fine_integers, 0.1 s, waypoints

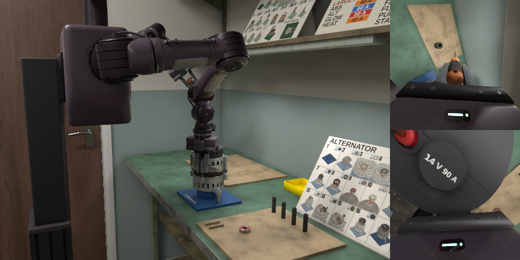R 413 10 144, 0 0 -100, 70 -71 0, 20. L 513 312 437, 64 0 -77, 72 -34 60, 32. Base. Camera -87 -1055 494, 40 90 -17, 91 -40 0
41308,976,14357,29024,11903,-6,1960,51347,31244,43685,21580,15072,7848,3153,0,0,0

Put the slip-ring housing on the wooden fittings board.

41506,1132,14392,29030,11905,24,1960,51302,31235,43701,21566,15022,7792,2316,-2,4,2
